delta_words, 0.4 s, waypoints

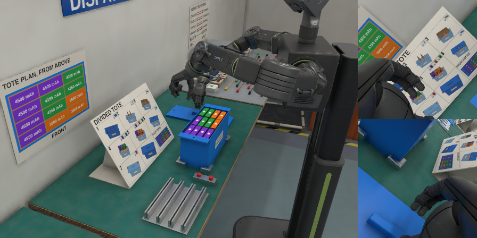R 126 758 1596, 0 100 -1, -43 0 -90, 36, tips 13 14 105, 19 63 106, 5 64 105, -8 34 55, -18 32 50. L 21 481 1089, 0 100 0, 83 0 -55, 35, tips 12 -15 104, 20 -63 105, 5 -63 105, -8 -34 55, -18 -33 50. Base. Camera 839, 1 47 88, 100 -2 0

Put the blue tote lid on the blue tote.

R right 1 down 4 away 3 ccw 1 open 1t500500500i500500500m500500500l501500499 L left 1 up 6 near 5 tipaway 0 close 1t500500500l500500500 B500500500
